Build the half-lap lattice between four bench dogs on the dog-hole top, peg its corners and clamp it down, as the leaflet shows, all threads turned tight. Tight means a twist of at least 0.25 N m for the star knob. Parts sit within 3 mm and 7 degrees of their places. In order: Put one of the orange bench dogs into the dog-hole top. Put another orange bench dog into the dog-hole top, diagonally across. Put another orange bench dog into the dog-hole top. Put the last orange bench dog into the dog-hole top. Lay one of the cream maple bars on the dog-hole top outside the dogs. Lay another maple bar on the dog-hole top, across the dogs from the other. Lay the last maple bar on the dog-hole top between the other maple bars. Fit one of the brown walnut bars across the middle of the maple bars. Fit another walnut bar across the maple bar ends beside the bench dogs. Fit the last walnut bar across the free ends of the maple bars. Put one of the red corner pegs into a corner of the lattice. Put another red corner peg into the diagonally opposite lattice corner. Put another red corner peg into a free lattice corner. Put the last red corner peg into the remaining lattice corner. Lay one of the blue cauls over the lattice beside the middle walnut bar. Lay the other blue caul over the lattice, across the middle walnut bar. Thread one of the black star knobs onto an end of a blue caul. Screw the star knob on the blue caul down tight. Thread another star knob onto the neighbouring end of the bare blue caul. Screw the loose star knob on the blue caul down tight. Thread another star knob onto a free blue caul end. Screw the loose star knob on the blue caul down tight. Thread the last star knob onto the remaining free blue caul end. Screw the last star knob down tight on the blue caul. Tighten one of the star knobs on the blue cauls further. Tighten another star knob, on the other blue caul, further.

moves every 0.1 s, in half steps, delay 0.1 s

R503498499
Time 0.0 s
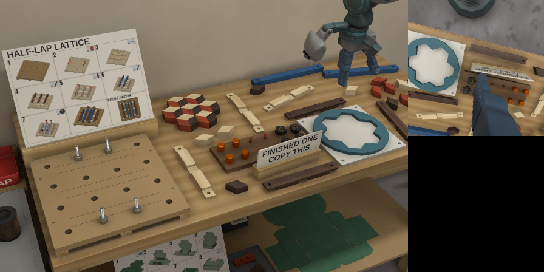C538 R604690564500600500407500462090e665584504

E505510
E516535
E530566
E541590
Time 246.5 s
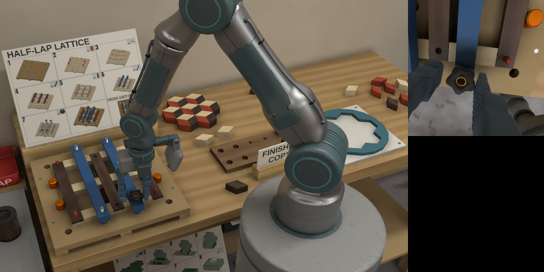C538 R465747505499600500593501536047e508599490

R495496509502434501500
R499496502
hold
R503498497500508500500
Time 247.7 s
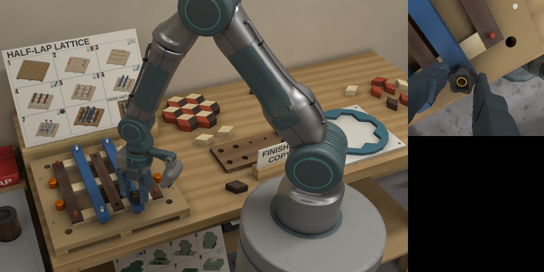C538 R465747501500600501592500462039e507599487

R485498486498610504500
R484498491499610504500
R483498494499612502500
R482498498499612502500
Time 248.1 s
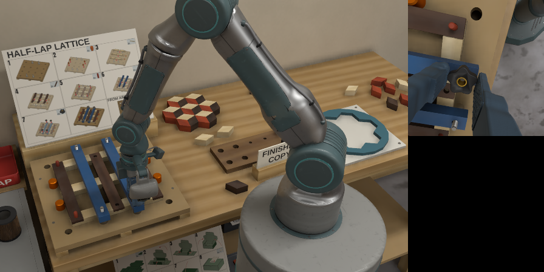C538 R461747498501600500524500403039e505599486

R482498502499610504500
R482498505500610504500
R486498508501612502500
R488498511501612502500
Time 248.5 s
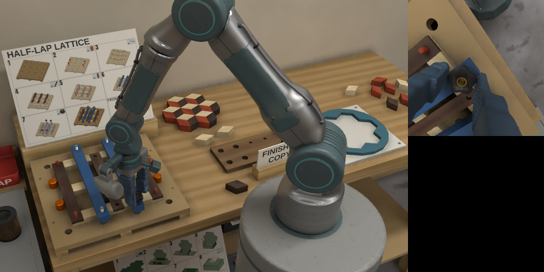C538 R457747499501600500444500417039e504601486

R492498515500610503500
R495498516500610503500
R498498517502610501500
R501498519502610501500
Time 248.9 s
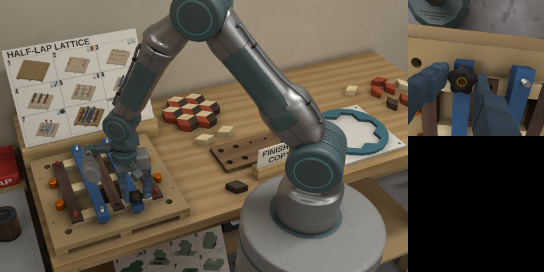C538 R455747502500600499401500485039e503602488

R505498518502612502500
R509498517500612502500
R514498514500610500500
R515498512502610499500
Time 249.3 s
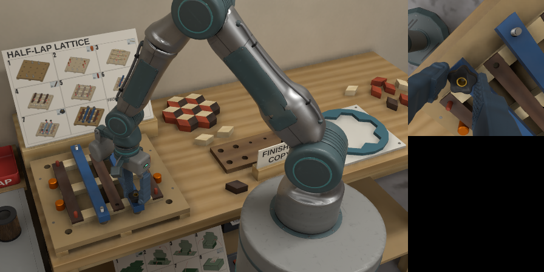C538 R456747505499600499416500555039e504602490

R518498507501612499500
R518498505500604500500
R513498501500566500500
R506498499
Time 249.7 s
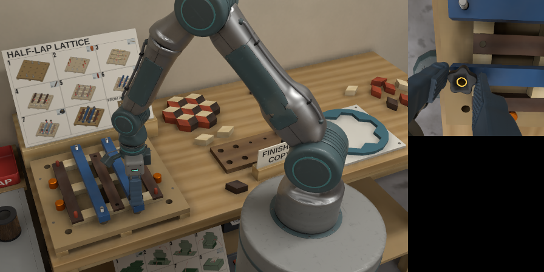C538 R459747508499600500488500599039e505601491

hold
hold
R502498500500500500510
R500498500500492500508
R494498500500454500500
